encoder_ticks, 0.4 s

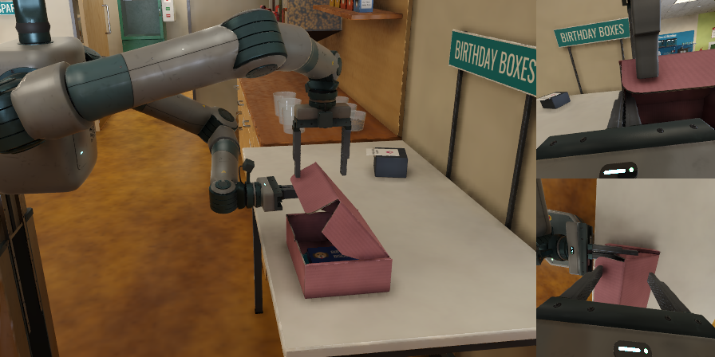R joints 107 2 -115 71 115 -73 -29, 670 54 1021, 0 0 -100, 100 1 0, 104. L joints 60 26 -103 111 -35 -96 104, 685 90 956, 100 6 0, 6 -100 3, 3. Torso joints 743. Base. Camera 431 -1154 1474, 8 93 -36, 100 -9 -1
3261,2066,736,2856,3353,1215,1722,104,2731,2345,871,3316,1652,956,3237,3,743,0,0,2048

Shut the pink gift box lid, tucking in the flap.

3276,2073,743,2881,3353,1211,1739,104,2731,2346,871,3317,1653,956,3237,20,743,0,0,2048
